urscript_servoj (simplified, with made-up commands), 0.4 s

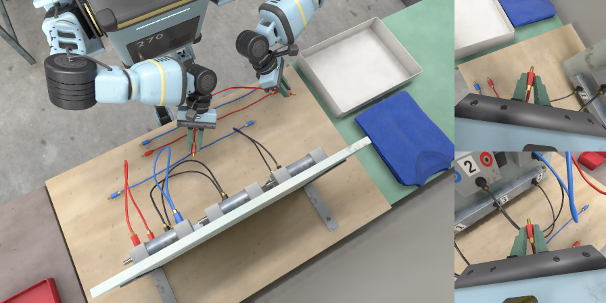R joints 140 8 -117 108 -103 92 -58, 505 -86 1043, 56 -43 -70, -48 -87 15, 15. L joints 138 42 -110 126 -109 100 -49, 480 257 1070, 46 44 -77, 76 -64 9, 15. Torso joints 446. Base. Camera 783 -145 1853, -26 17 -95, 47 88 3
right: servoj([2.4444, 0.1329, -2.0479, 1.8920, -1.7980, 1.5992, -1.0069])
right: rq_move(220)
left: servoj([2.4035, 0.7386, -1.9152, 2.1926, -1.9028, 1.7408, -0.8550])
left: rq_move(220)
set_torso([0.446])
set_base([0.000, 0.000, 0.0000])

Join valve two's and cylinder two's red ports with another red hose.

right: servoj([2.4648, 0.2121, -2.0619, 1.8447, -1.8836, 1.4750, -1.3017])
right: rq_move(254)
left: servoj([2.4009, 0.6289, -1.8286, 2.0495, -1.9348, 1.5736, -1.1201])
left: rq_move(255)
set_base([0.000, 0.000, 0.0001])
